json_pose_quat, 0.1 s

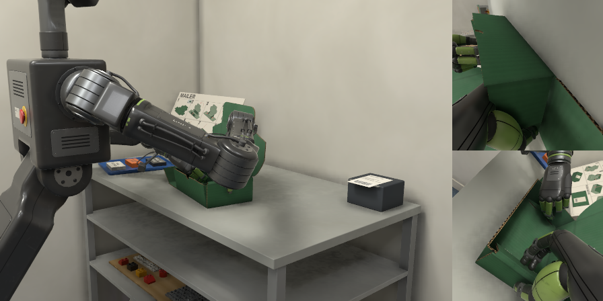R 460 -83 52, 11 -6 -99, 9 99 -5, 24, tips 16 27 124, 23 66 124, 6 66 123, -10 43 56, -22 42 51. L 510 126 25, 79 -1 -61, 8 99 9, 0, tips 15 -35 123, 22 -48 124, 8 -48 123, -10 -43 56, -22 -42 51. Base. Camera -295 -1203 442, 55 81 -20, 83 -56 0
{"right": {"position": [0.460, -0.083, 0.052], "rotation": [0.054, 0.045, 0.997, -0.028], "gripper": 0.024, "thumb": [0.016, 0.027, 0.124], "index": [0.023, 0.066, 0.124], "middle": [0.006, 0.066, 0.123], "ring": [-0.010, 0.043, 0.056], "little": [-0.022, 0.042, 0.051]}, "left": {"position": [0.510, 0.126, 0.025], "rotation": [0.442, 0.055, 0.895, 0.021], "gripper": 0.000, "thumb": [0.015, -0.035, 0.123], "index": [0.022, -0.048, 0.124], "middle": [0.008, -0.048, 0.123], "ring": [-0.010, -0.043, 0.056], "little": [-0.022, -0.042, 0.051]}, "base": [0.000, 0.000, 0.000]}

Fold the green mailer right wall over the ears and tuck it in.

{"right": {"position": [0.459, -0.090, 0.044], "rotation": [0.039, 0.045, 0.998, -0.022], "gripper": 0.008, "thumb": [0.018, 0.057, 0.112], "index": [0.021, 0.053, 0.120], "middle": [0.006, 0.053, 0.119], "ring": [-0.010, 0.042, 0.056], "little": [-0.021, 0.041, 0.051]}, "left": {"position": [0.510, 0.128, 0.018], "rotation": [0.445, 0.056, 0.893, 0.023], "thumb": [0.021, -0.062, 0.111], "index": [0.019, -0.033, 0.116], "middle": [0.005, -0.039, 0.117], "ring": [-0.011, -0.043, 0.056], "little": [-0.021, -0.041, 0.052]}, "base": [0.000, 0.000, 0.001]}
